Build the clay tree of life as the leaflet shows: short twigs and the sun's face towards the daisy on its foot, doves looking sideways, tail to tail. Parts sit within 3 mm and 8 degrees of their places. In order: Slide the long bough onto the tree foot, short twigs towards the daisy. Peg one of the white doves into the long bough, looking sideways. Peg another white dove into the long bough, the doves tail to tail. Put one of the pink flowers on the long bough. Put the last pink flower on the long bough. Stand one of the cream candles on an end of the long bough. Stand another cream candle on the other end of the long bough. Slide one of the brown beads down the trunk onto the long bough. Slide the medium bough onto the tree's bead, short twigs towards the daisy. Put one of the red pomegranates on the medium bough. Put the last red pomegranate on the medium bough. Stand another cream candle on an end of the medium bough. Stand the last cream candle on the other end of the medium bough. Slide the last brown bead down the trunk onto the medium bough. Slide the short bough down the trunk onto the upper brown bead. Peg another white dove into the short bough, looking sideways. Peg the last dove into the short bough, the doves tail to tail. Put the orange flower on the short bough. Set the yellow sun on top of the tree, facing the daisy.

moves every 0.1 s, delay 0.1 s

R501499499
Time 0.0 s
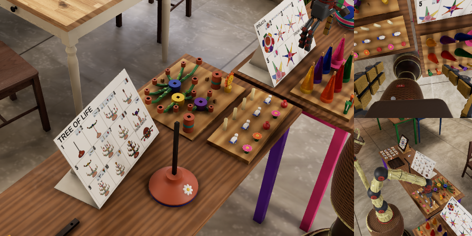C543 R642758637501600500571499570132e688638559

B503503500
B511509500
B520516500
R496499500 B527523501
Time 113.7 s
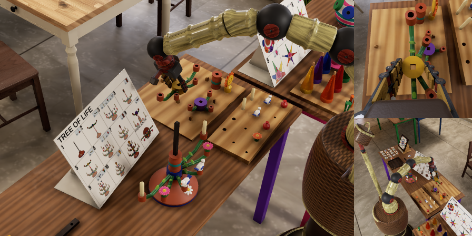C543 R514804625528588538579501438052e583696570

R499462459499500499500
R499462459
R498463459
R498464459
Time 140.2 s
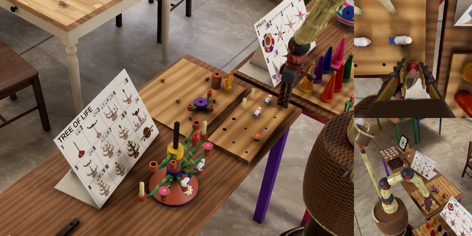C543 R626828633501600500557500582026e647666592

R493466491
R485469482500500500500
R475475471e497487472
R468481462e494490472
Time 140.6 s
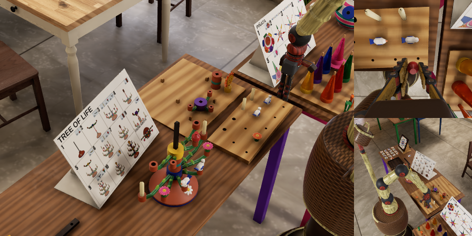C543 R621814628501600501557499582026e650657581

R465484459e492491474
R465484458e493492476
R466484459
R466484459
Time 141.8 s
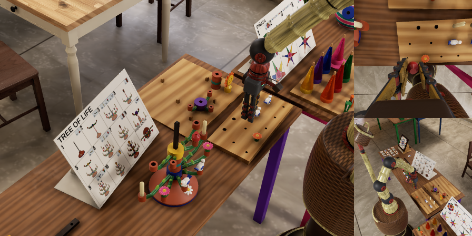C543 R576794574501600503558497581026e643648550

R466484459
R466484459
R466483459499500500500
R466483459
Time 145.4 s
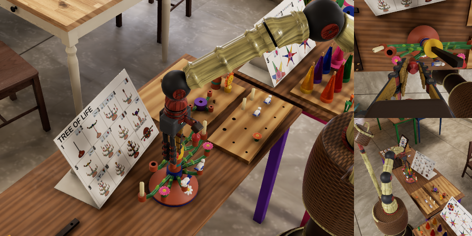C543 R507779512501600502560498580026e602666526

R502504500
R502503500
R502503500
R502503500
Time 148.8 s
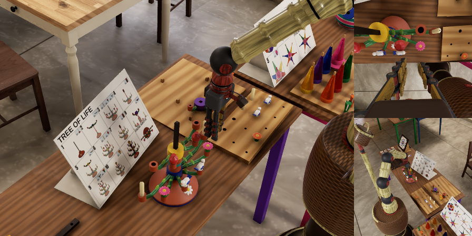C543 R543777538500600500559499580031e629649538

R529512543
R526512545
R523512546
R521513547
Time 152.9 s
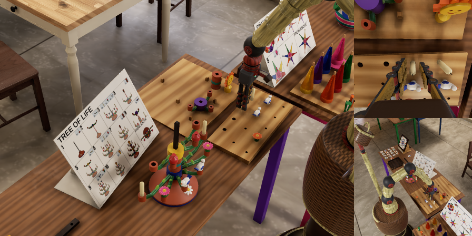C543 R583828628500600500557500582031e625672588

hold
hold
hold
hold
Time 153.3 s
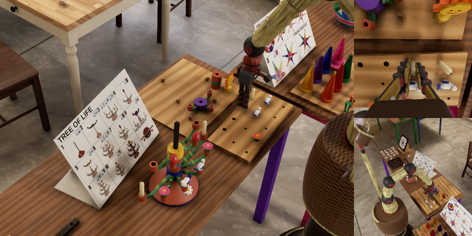C543 R583828628500600500557500582012e625672588

hold
R501499500500500500495
hold
hold
hold
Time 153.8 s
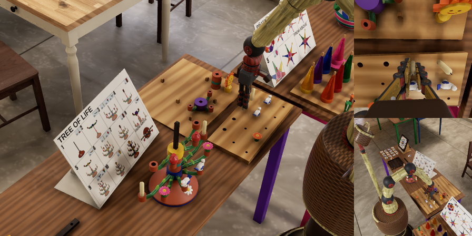C543 R583828629500600500557500582011e624672588

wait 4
R501499500
hold
hold
R501493500
R501485500
R501476500
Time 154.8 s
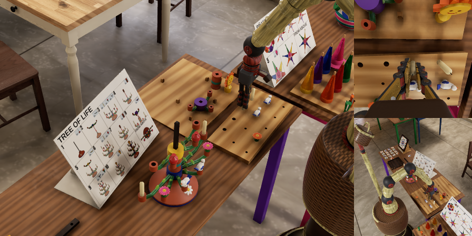C543 R583828629500600500557500582011e625671587

R500469499
R496464493
R491462485
R483465475
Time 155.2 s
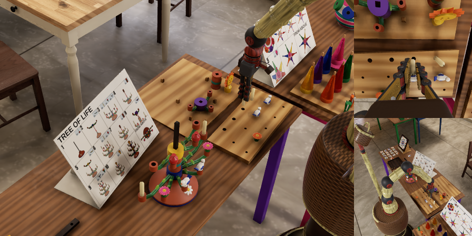C543 R582815627500600500557500582011e629664582

R477470467499501500500
R473473464
R473473463
R474473463
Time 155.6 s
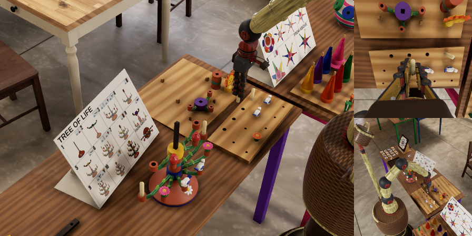C543 R572802614500600501558499582011e631657571

R474472463
R474473462
R474473463
R474473463
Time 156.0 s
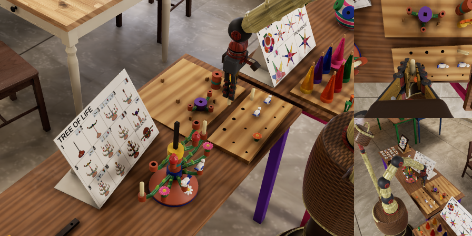C543 R560791598500600501558499582011e631652561

R474473463
R473472463500501500500
R474473463
R474472463
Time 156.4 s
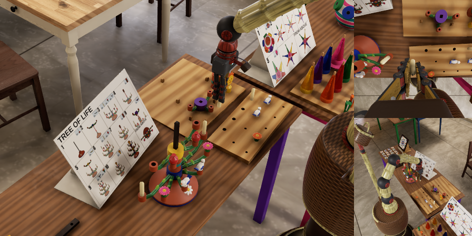C543 R549779582500600502558498581011e630650554

R474473463
R474472463499500501500
R475473464
R478477468
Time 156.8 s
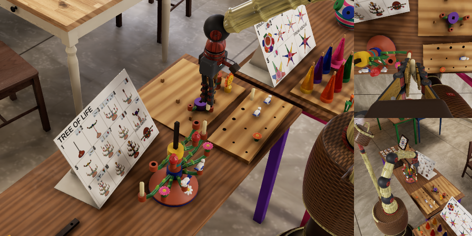C543 R537768566500600502559498581011e628649547

R482484474
R488499483
R495513491
R499518497
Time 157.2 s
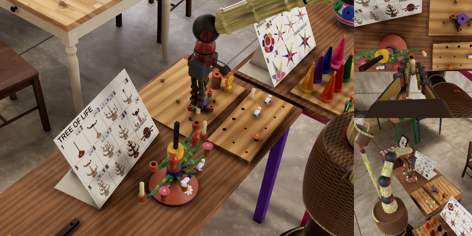C543 R528762554500600502559499581011e624650544

R502515500
R502507500
R502501500
hold
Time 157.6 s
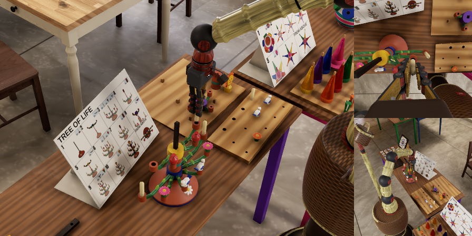C543 R528769553500600501559499581011e621652544

hold
hold
R502500500500501500500
R502502500
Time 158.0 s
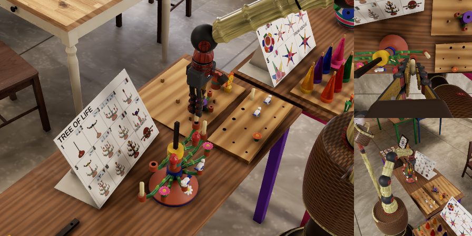C543 R527769553500600501559499581011e621652544

R502503500
R502503501
R502503501
R502504500
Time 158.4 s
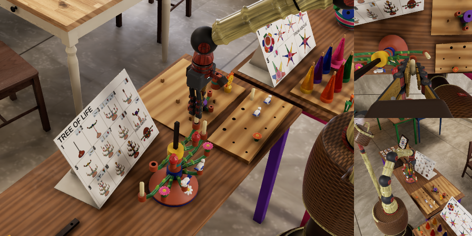C543 R528771554500600501559499580011e620652544

R502504500
R502504500
R502503500
R502503499
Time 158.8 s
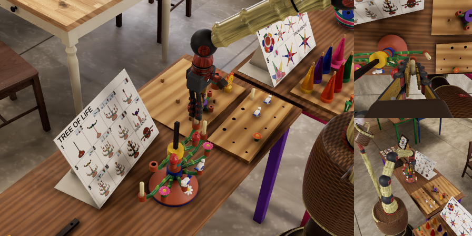C543 R528774554500600501559499580011e620653544

R502503499
R502503500
R502502500
R502501500
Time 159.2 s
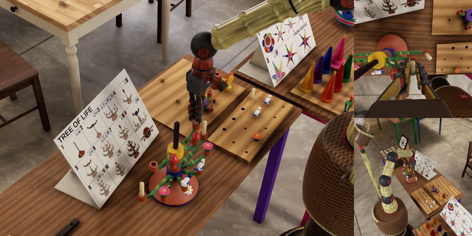C543 R528776553500600501559499580011e619653544

hold
hold
R502498500500500501514
hold
hold
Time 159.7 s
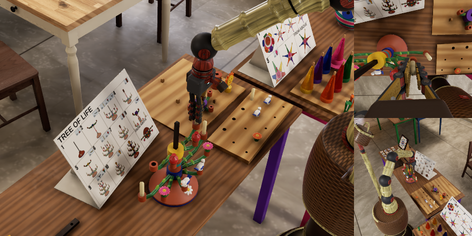C543 R528776553499600501559499580011e619654544

hold
hold
hold
hold
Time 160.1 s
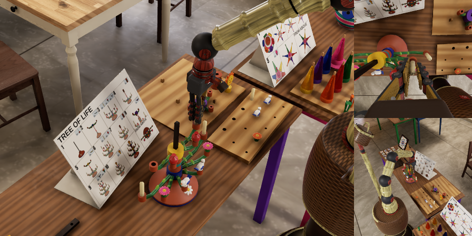C543 R528776553499600501559500580019e619653544

hold
R502497500
R502491500
R502483499
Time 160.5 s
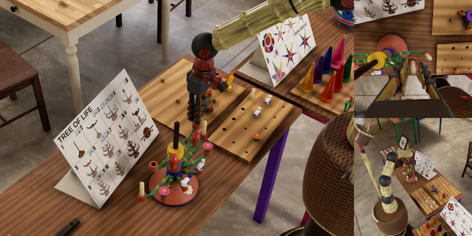C543 R528776553499600501559500580025e619653544

R501469499
R502458500
R505461503
R509473508500500499506
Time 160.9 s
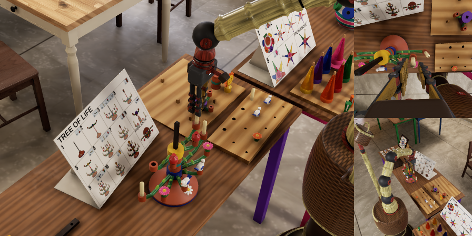C543 R528764553499600501560500580025e624650543

R515491519
R521507529
R527516536
R530518538
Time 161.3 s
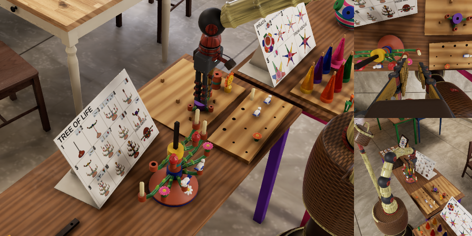C543 R534760561500600501560499580026e629647546

R531519539
R531519539
R531520539
R530519540501499500500
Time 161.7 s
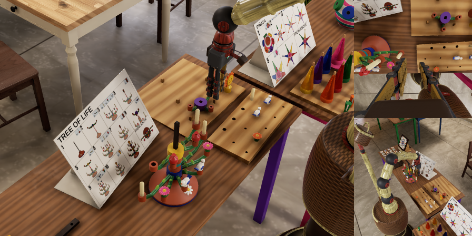C543 R546769578500600500559500580031e634647551

R531520540
R531520539
R531520539
R531519540
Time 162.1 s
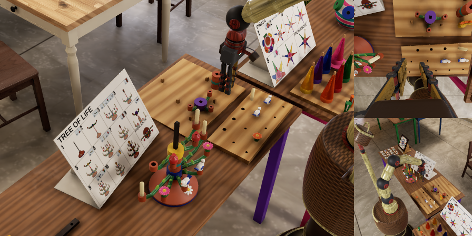C543 R559778596499600500559500581031e636648558

R530519540
R530520540501500499500
R531520540
R531520540
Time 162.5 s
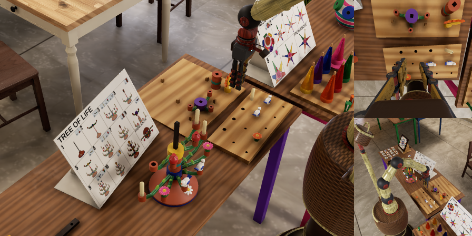C543 R572788613500600500559500581031e637651566

R531519540
R531520540501499500500
R530519539
R528521537501500499500
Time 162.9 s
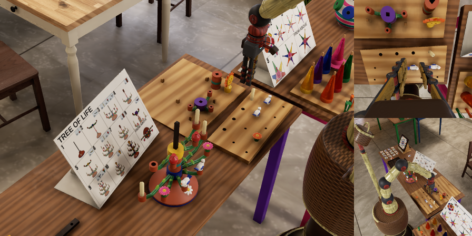C543 R585797631500600499558501581031e638655577

R521524528
R514528517
R507524507
R502517502
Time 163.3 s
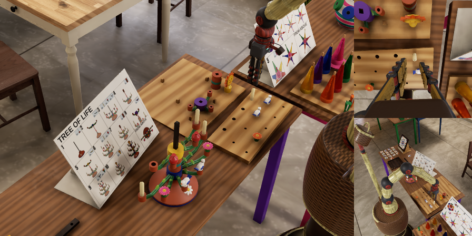C543 R594808643501600499558500581031e637661587

R500508499
hold
hold
hold
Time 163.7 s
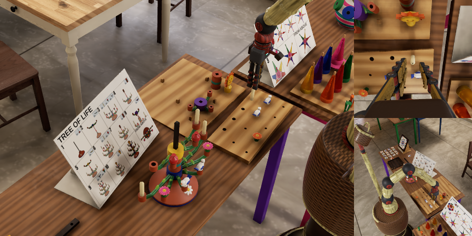C543 R594813644501600500558500581031e635664590

R501504500
R501510501500499501500
R501518501
R501522501
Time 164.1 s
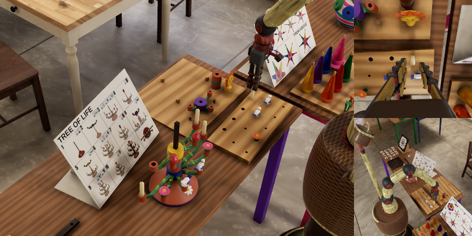C543 R594816644500600500558500582031e634665591

R501522500
R501518500
R501513499
R501509499
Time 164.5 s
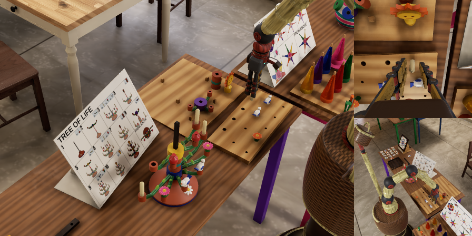C543 R594825644500600500557500582031e631671595

hold
R501500499
hold
R501499500500500500476
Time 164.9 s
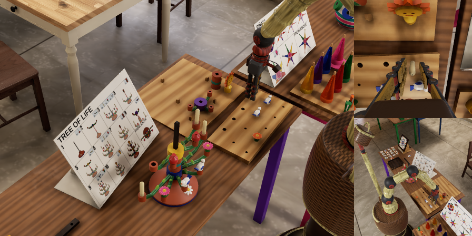C543 R594828644500600500557500582031e630673596

hold
hold
R501498499
hold
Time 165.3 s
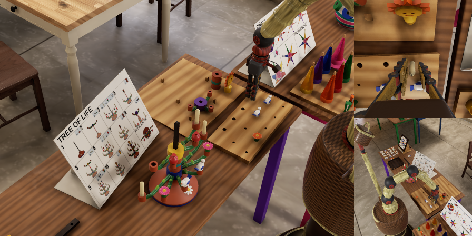C543 R594828644500600500557500582022e630673596

hold
hold
hold
R501498500500500500495
